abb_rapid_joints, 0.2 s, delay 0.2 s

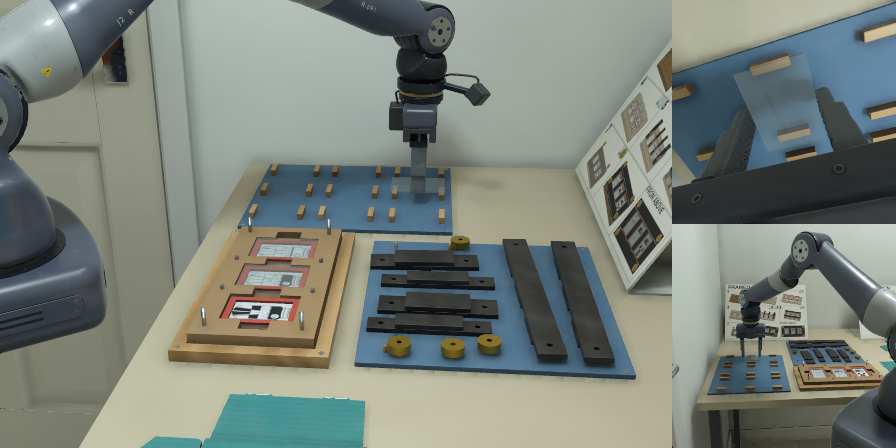R joints -2 65 50 0 65 38, 668 21 30, -1 0 -100, -59 -81 0, 55. Torso joints 492. Base. Camera -37 -962 480, 46 80 -40, 86 -50 -2
MoveAbsJ [-1.9,64.9,50.1,0.3,65.4,38.1], vmax, fine, tool0;
g_MoveTo 55.2;
Set_torso [492.1];
Set_base [0.0,0.0,0.0];

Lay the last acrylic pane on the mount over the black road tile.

MoveAbsJ [0.5,55.3,62.2,0.3,62.9,35.7], vmax, fine, tool0;
g_MoveTo 51.2;
Set_base [-0.1,0.0,0.0];
